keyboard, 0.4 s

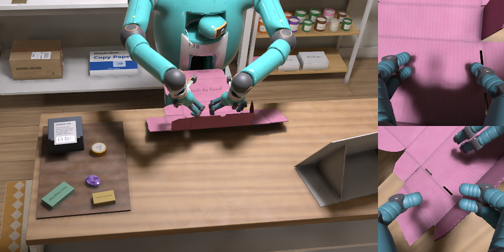R 53 1243 1484, 22 87 44, 83 7 -55, 48, tips 0 -34 131, 12 31 130, -12 31 131. L 202 1310 1561, -14 89 44, 98 6 18, 88, tips 0 53 145, 12 -52 146, -12 -52 146. Base. Camera 1373, 3 67 74, 100 -5 0

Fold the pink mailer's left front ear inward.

R> a14 f3 s25 i4 e21 j2 x1 thumb 0 -1 -2 index 0 3 1 middle 0 2 1 L> a2 f44 w3
